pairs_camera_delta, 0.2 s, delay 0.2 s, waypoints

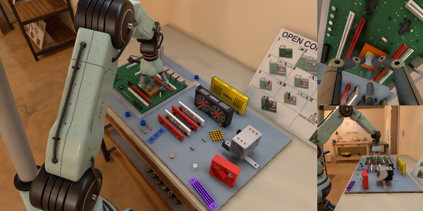R -21 -77 1038, 5 70 71, 79 -46 39, 24, tips 0 -20 141, 10 6 139, -24 14 144. Base. Camera 726, -4 -70 -71

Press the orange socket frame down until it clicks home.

position x=-1 y=+10 z=+14 rotation rx=+0.1 ry=-0.2 rz=-0.1 grip=-18 thumb thumb_x=+0 thumb_y=+7 thumb_z=-2 index index_x=-4 index_y=-3 index_z=-3 middle middle_x=+21 middle_y=-12 middle_z=-9 | base forward=+0 left=+0 turn_left=+0.0
